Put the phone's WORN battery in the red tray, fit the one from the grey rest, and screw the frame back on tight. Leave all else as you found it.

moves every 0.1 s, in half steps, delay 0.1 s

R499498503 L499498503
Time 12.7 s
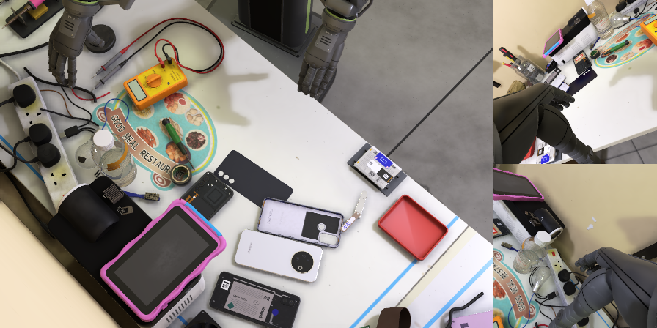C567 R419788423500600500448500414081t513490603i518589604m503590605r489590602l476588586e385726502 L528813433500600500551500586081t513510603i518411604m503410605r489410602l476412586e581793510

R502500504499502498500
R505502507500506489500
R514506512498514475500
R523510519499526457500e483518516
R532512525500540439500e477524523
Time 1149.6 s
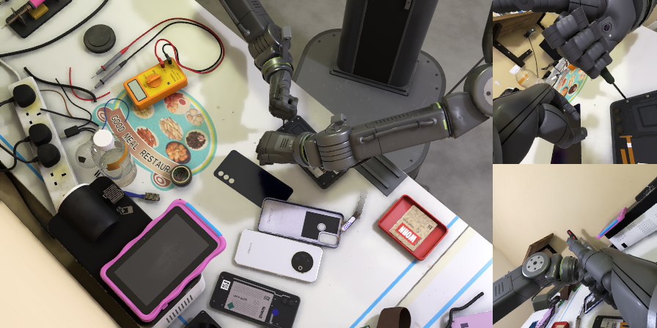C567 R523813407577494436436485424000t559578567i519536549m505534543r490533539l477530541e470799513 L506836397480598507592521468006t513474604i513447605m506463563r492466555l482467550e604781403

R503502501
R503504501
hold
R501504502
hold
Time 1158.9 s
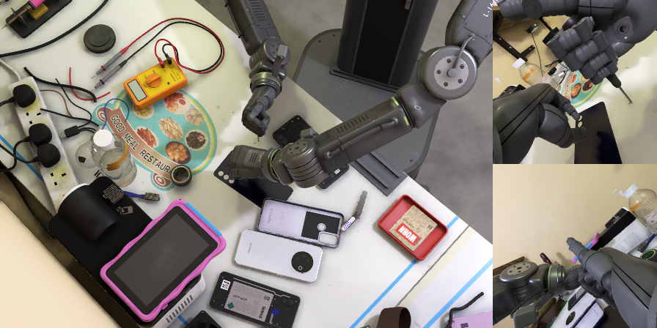C567 R507815397551493414414485451000t559578567i519536549m505534543r490533539l477530541e481807513 L491836389480598507592521468006t513474604i513447605m506463563r492466555l482467550e583777410

hold
R498500501
R498500501
hold
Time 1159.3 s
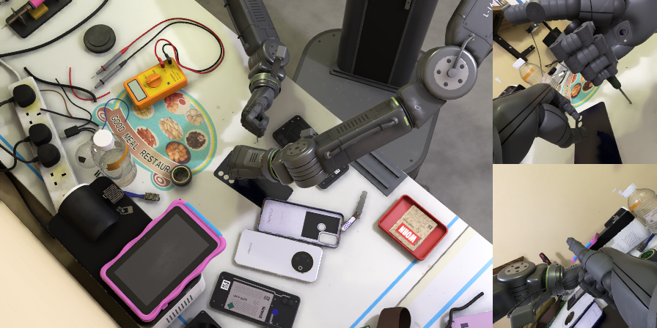C567 R506815397551493414414485451000t559578567i519536549m505534543r490533539l477530541e481807513 L491836389480598507592521468006t513474604i513447605m506463563r492466555l482467550e583777410

hold
R501498502
R501496502
R501492502
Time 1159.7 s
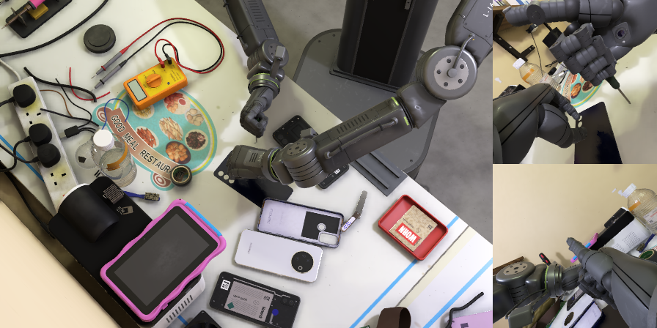C567 R506815397551493414414484451000t559578567i519536549m505534543r490533539l477530541e481807513 L491836389480598507592521468006t513474604i513447605m506463563r492466555l482467550e583777410

R503488501
R503486501
R503484501
R503484501
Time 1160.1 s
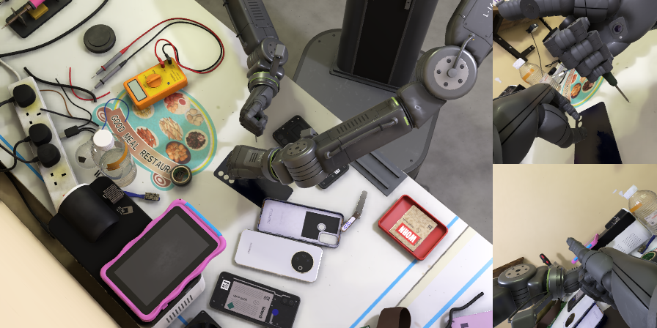C567 R506813397551493414414485451000t559578567i519536549m505534543r490533539l477530541e481807514 L491836389480598507592521468006t513474604i513447605m506463563r492466555l482467550e583777410

R503488501
R503492501
hold
hold
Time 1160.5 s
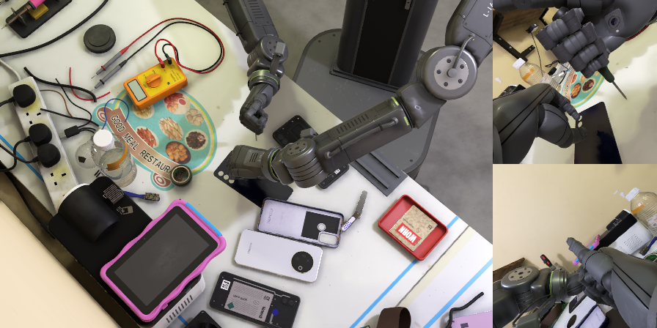C567 R506812396551493414414485451000t559578567i519536549m505534543r490533539l477530541e481807514 L491836389480598507592521468006t513474604i513447605m506463563r492466555l482467550e583777410

hold
hold
hold
R510492504 L521498509
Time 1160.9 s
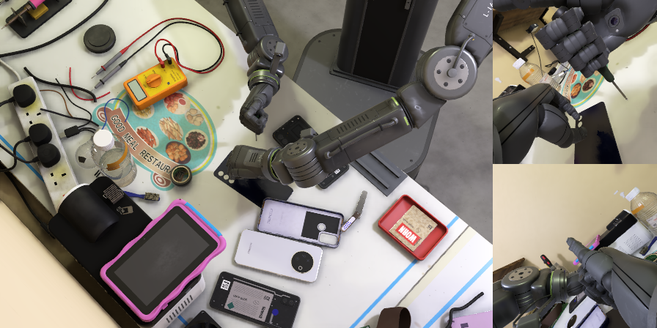C567 R506812396551493414414485451000t559578567i519536549m505534543r490533539l477530541e481807514 L491836389480598507592521468006t513474604i513447605m506463563r492466555l482467550e583777410

R519484509501496502500 L541498515
R528484514500480500500 L556498520
R531486517500458500500 L559498521
R531492522498440501500 L541498515
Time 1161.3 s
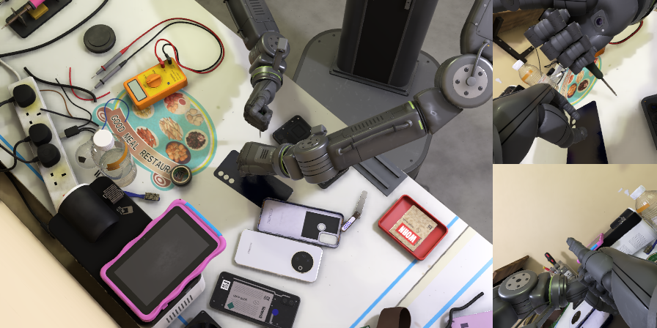C567 R510810398559493420420484442000t559578567i519536549m505534543r490533539l477530541e478805515 L499836392480598506592521468006t513474604i513447605m506463563r492466555l482467550e594778405

R528498525500428500500
R523502529500420500500
R518502532501418502500
R515502535501416502500 L503498503
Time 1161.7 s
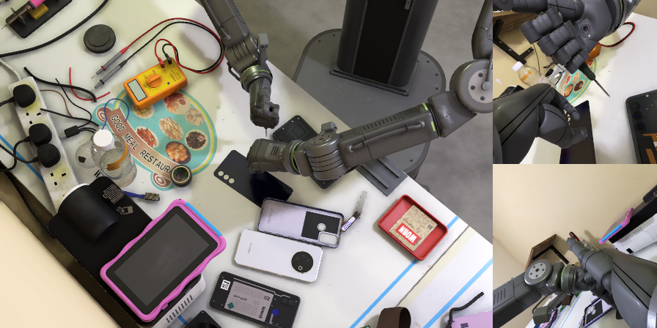C567 R516809404588492452452483414000t559578567i519536549m505534543r490533539l477530541e459789505 L501836393480598507592521468006t513474604i513447605m506463563r492466555l482467550e597779404

R513500536501416502500
R511500537503416503500
R509500537503416503500
R504500535502416504500
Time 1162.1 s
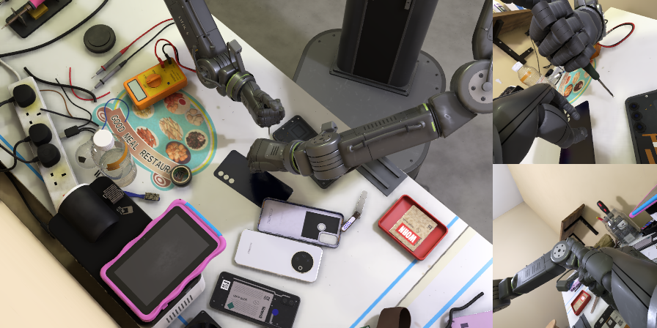C567 R518809411600492498497483401000t559578567i519536549m505534543r490533539l477530541e453778491 L501836393480598507592521468006t513474604i513447605m506463563r492466555l482467550e598779404

R503502533502420504500
R506506526502442504500
R511510517501468502500
R512510508
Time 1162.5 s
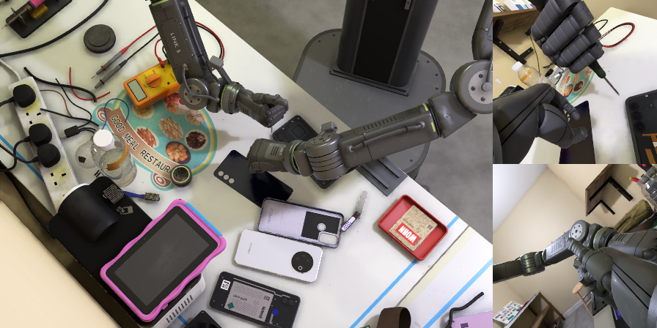C567 R518811416594493533532484407000t559578567i519536549m505534543r490533539l477530541e454776481 L501836393480598507592521468006t513474604i513447605m506463563r492466555l482467550e598779404

R508508503
R505506502
R503504501
hold
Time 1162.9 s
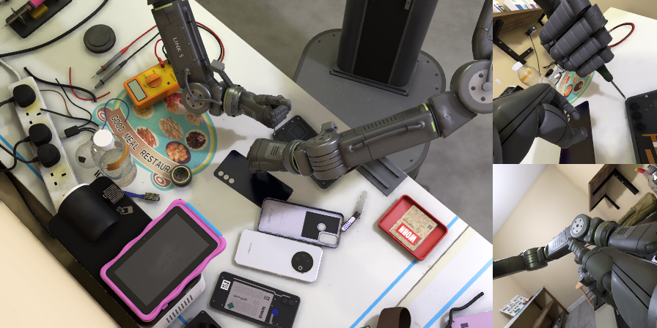C567 R519812417593493535533484407000t559578567i519536549m505534543r490533539l477530541e455777480 L501836393480598507592521468006t513474604i513447605m506463563r492466555l482467550e598779404

hold
hold
hold
hold
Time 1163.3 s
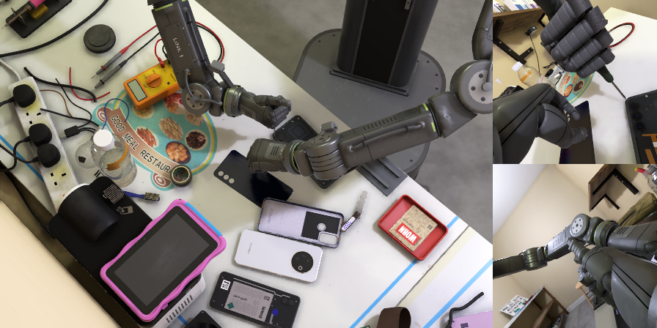C567 R519812417593493535533484407000t559578567i519536549m505534543r490533539l477530541e455777480 L501836393480598507592521468006t513474604i513447605m506463563r492466555l482467550e598779404

hold
hold
hold
hold
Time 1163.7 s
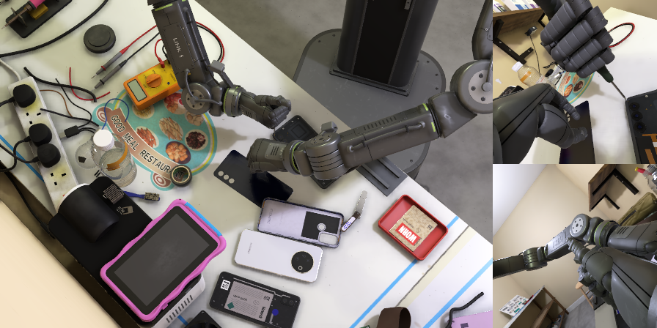C567 R519812417593493535533484407000t559578567i519536549m505534543r490533539l477530541e455777480 L501836393480598507592521468006t513474604i513447605m506463563r492466555l482467550e598779404

hold
hold
hold
hold
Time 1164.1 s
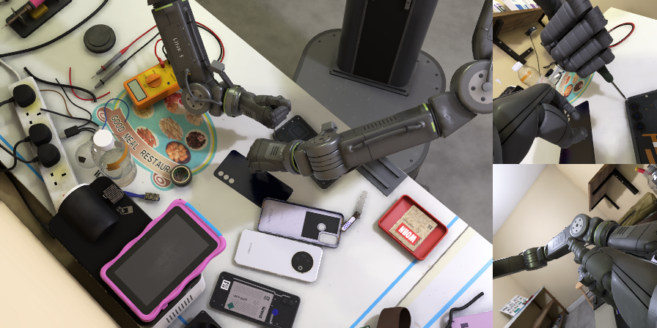C567 R519812417593493535533484407000t559578567i519536549m505534543r490533539l477530541e455777480 L501836393480598507592521468006t513474604i513447605m506463563r492466555l482467550e598779404

hold
hold
hold
hold
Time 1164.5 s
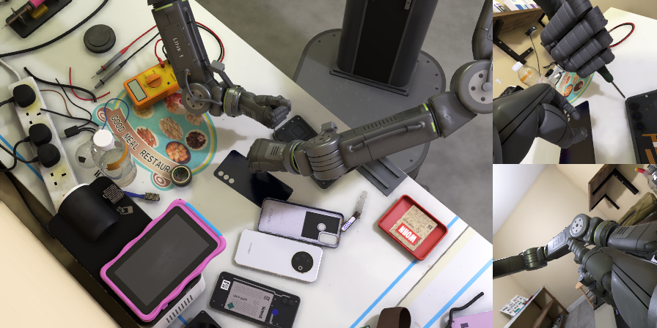C567 R519812417593493535533484407000t559578567i519536549m505534543r490533539l477530541e455777480 L501836393480598507592521468006t513474604i513447605m506463563r492466555l482467550e598779404

hold
hold
hold
hold
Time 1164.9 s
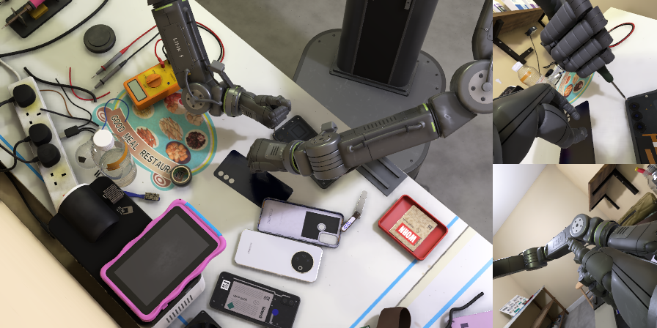C567 R519812417593493535533484407000t559578567i519536549m505534543r490533539l477530541e455777480 L501836393480598507592521468006t513474604i513447605m506463563r492466555l482467550e598779404

R503502501
R501504502
R503504501
R503504501
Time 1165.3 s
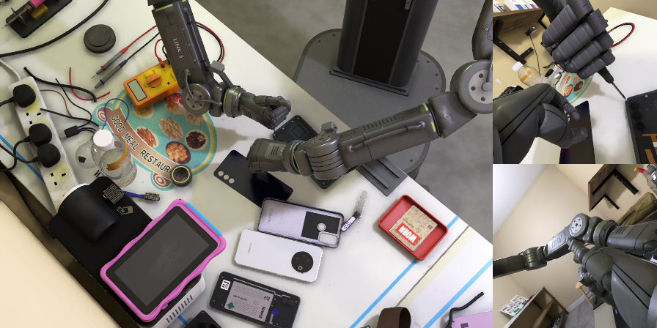C567 R519813417594493535533484407000t559578567i519536549m505534543r490533539l477530541e456777480 L501836393480598507592521468006t513474604i513447605m506463563r492466555l482467550e598779404

hold
R503502503
hold
hold
hold
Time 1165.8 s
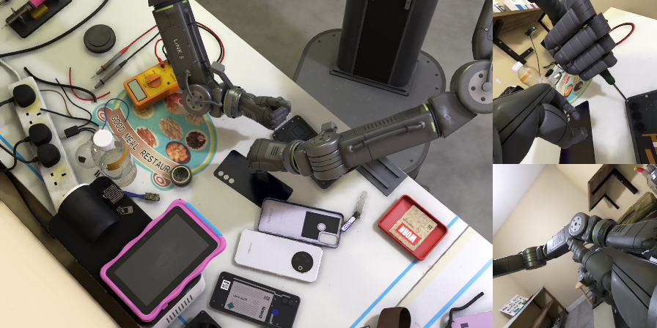C567 R519813417593493535534484407000t559578567i519536549m505534543r490533539l477530541e456777479 L501836393480598507592521468006t513474604i513447605m506463563r492466555l482467550e598779404

R503498501
R503496501
R503494501
R503492501
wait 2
